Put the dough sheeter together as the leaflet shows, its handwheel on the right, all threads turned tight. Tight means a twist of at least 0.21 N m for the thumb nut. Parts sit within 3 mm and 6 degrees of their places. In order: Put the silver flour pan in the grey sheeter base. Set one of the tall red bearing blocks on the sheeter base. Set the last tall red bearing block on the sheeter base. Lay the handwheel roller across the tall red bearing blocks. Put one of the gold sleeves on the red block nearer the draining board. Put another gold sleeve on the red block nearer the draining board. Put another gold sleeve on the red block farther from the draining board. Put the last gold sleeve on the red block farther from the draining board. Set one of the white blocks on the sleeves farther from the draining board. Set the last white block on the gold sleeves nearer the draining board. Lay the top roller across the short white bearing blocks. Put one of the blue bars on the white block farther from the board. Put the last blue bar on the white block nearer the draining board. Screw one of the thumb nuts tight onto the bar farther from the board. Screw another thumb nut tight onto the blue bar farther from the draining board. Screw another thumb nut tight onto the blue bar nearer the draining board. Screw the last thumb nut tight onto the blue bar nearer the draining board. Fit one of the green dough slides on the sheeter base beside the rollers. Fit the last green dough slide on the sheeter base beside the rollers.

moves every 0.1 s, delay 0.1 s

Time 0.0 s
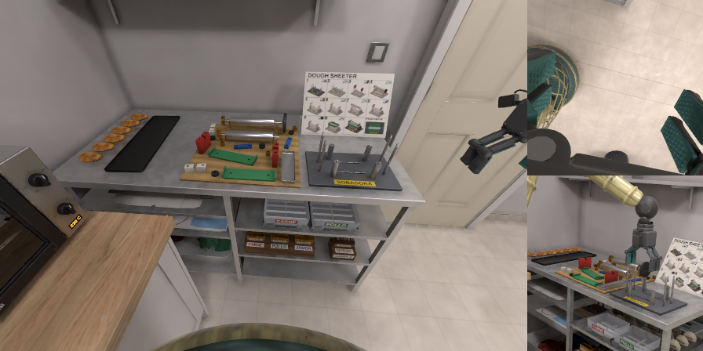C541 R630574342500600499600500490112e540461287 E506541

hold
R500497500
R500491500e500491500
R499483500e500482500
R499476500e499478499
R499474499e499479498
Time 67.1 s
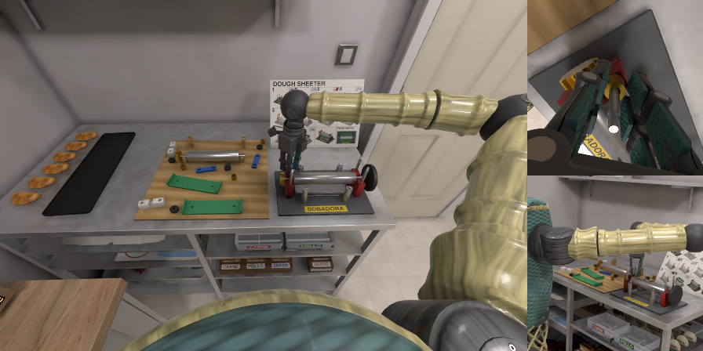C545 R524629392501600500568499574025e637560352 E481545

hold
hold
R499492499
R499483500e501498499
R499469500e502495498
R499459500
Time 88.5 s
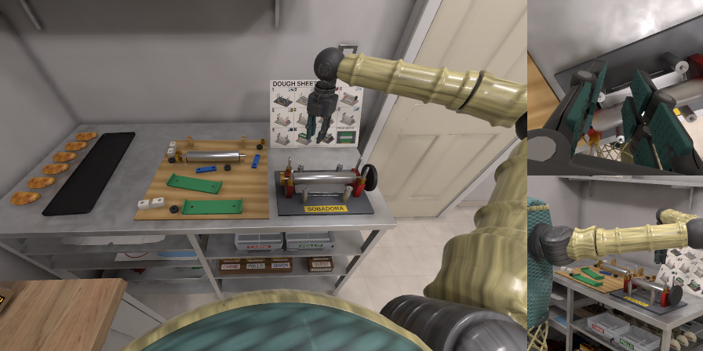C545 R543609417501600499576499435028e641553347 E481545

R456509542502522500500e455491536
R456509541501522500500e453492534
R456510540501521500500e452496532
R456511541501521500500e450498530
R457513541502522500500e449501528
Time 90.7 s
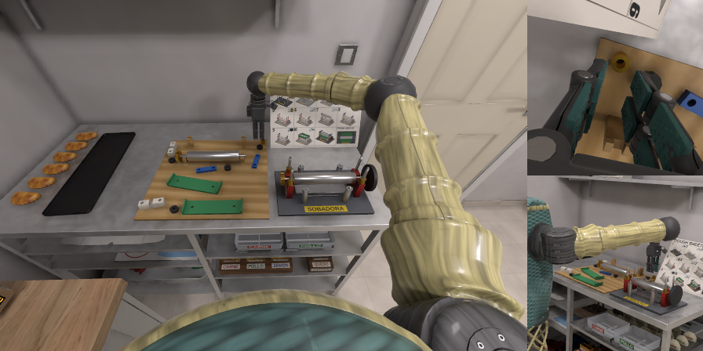C545 R495641462500600500503500400028e581562381 E481545

hold
R500508499
R500516499500499500500
R500518499
R500515500501500500483
R500509499
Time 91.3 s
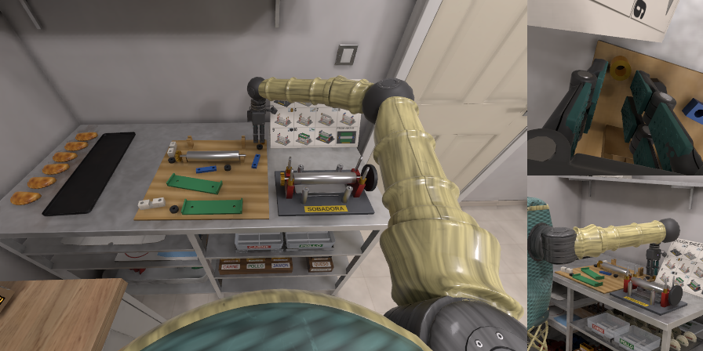C545 R495648462500600500503500400028e580564381 E481545

hold
hold
R500499500
R500494500
R499486500e501498500
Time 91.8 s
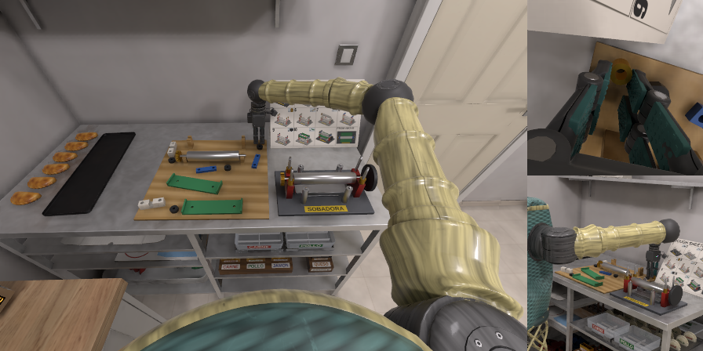C545 R495648462500600501503501400020e580564381 E481545

R499474499e502491499
R500464499500499500500e502486499
R501458498500497500500e505483497
R503459496499495500500
R507463494499489500500
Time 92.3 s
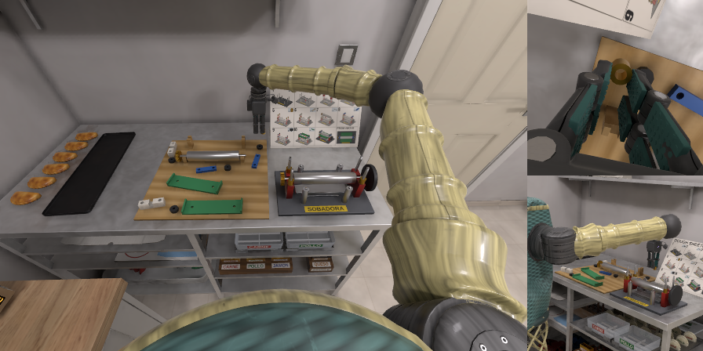C545 R496629461500600501508501400020e583556379 E481545

R511468491500483500500
R518472488500475500500e523491492
R523474484500469500500e529494490
R526477482499465500500e531494488
R527480481499462499500e531495487
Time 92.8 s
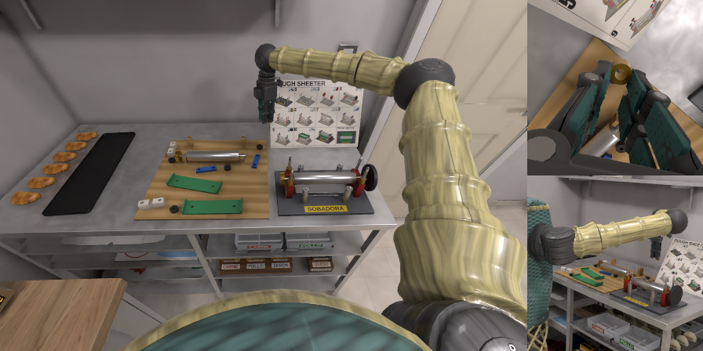C545 R506614454500600501555501416020e597550374 E481545

R527483481500461500500e532499487
R527486480499461500500e531499486
R527489480499462500500e529500486
R527490481499462500500e529501485
R527491481500461500500e530504484
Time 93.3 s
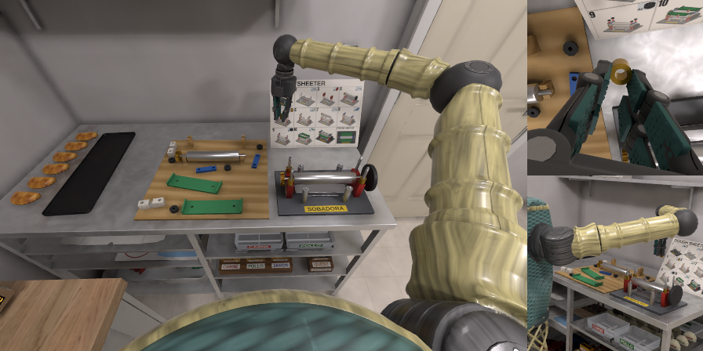C545 R522607443499600501597501475020e614550366 E481545

R527491480500461500500e528503484
R527493480499462499500e526503484
R527494481499462499500e526504483
R527495481499461500500e527507482
R527495481500461500500e527508481
